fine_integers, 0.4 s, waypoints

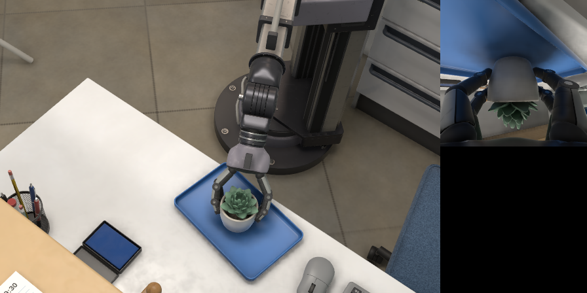R 329 795 41, 24 68 -69, -94 33 0, 65, tips 19 -42 146, 18 39 146, -18 43 146, -18 -45 146. Camera 538 1494 1315, -12 -56 -82, -99 14 5
32893,79517,4074,-13969,19688,6007,6468,1866,-4205,14632,1842,3863,14625,-1842,4263,14639,-1842,-4469,14638

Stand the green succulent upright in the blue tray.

32899,79456,3984,-13989,19727,5981,7178,1868,-4617,14624,1842,4268,14628,-1842,4673,14642,-1842,-4720,14628
